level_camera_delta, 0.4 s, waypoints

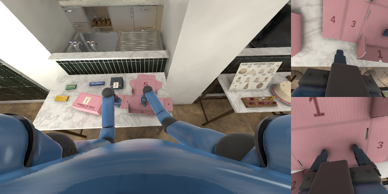R 17 851 421, 0 100 0, 100 0 -3, 84. L -235 766 350, 5 100 4, 99 -5 -9, 0. Base. Head 0 60. Camera 866, 0 87 50, 100 0 0

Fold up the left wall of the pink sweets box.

R501514499499500500501 L443508579497500496501 B500500500 E499500
